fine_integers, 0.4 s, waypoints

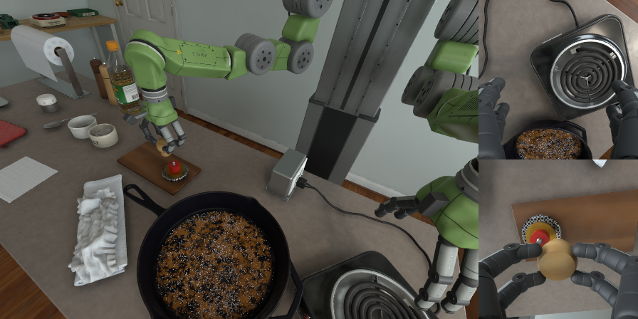R 532 -384 105, 0 -1 -100, -9 -100 1, 32, tips 19 -25 131, 18 23 130, -18 22 130, -18 -23 131. L 569 214 190, -1 0 -100, 89 46 0, 126, tips 18 74 147, 18 -74 147, -18 -74 147, -18 74 147. Base. Camera 871 50 523, -66 -36 -67, -52 85 6
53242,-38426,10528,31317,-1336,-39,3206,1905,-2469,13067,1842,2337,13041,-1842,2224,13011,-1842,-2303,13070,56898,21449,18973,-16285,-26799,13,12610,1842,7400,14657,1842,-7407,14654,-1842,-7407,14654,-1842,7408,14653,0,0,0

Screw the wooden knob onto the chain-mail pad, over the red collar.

54013,-35139,10320,31426,-243,-32,1739,1838,-1542,12557,1842,732,12324,-1842,879,12378,-1842,-716,12281,56892,21461,18975,-16285,-26800,10,12610,1842,7400,14657,1842,-7407,14654,-1842,-7407,14654,-1842,7408,14653,5,-5,0
